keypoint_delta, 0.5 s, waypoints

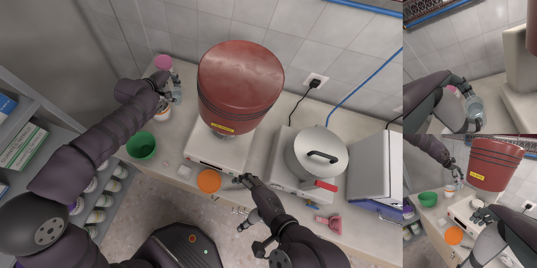R 119 603 23, -39 92 0, -1 -1 100, 114, tips 15 -25 137, 21 110 140, 4 110 141, -13 110 136, -28 111 118. L -97 649 456, 34 93 14, -12 19 -98, 43, tips 14 -11 140, 24 -69 141, 7 -68 141, -9 -37 57, -23 -35 52. Camera 828, 1 92 39, 100 -1 0

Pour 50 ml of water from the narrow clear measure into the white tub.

R557490456481495508504498507t500500500i501500500m500501500r500500500l501500501 L467497487440507561449498526t502480497i499510498m500510497r500500500l500500500
